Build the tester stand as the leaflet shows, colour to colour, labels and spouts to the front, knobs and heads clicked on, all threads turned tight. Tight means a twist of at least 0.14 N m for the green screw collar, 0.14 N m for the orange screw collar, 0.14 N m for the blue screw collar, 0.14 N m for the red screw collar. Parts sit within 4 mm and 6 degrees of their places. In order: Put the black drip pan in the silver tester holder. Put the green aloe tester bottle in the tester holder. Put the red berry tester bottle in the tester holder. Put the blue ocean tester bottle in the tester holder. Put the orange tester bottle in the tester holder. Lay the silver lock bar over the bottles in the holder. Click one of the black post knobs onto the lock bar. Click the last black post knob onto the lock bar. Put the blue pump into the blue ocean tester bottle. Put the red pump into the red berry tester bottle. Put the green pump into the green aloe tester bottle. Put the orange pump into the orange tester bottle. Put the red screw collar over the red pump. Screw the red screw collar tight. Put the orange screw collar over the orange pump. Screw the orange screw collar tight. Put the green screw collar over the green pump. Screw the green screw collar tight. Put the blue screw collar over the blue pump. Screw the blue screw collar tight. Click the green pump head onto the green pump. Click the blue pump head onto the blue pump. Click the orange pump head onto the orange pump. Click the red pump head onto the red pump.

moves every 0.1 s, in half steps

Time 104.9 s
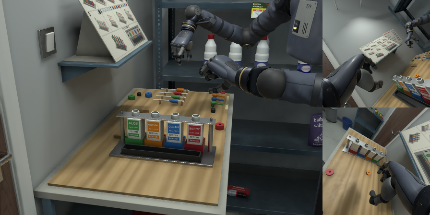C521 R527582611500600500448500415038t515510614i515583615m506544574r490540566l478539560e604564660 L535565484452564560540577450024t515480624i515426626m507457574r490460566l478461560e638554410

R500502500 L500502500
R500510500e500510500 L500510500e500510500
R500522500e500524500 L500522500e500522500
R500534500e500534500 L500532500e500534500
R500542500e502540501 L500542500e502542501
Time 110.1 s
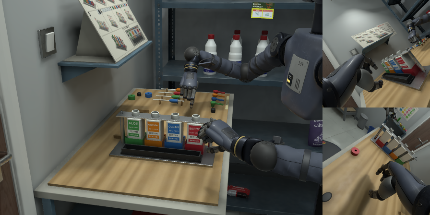C521 R538628616499600500487500401033t515514624i515582625m506544574r490540566l478539560e607607664 L535611484452564560540577450024t515480624i515426626m507457574r490460566l478461560e638600410

R542506521501464498500t500499500i500499500
R537508520498464499500t500506499i500493499m500500499r500500499l501500499
R534510521498462499500t500501500i500497500m500500501r500500501l501500500
R535508523501462498500t500506500i500493500m500500499r499500500e510470521
R542508528501464498500t500499501i500501501m500500501e518452531
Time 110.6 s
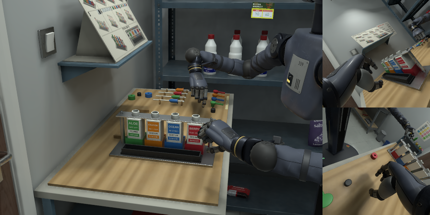C521 R548630622500600500522500403027t515517624i515576625m506544574r490540566l479539559e611602668 L535611484452564560540577450024t515480624i515426626m507457574r490460566l478461560e638600410

R547506531501464498500e525442534
R553506533500464500500i500503500e530440530
R553508536500468500500t500499500e533434529
R542516528501476498500e527452521
R527522518501484498500e516480508
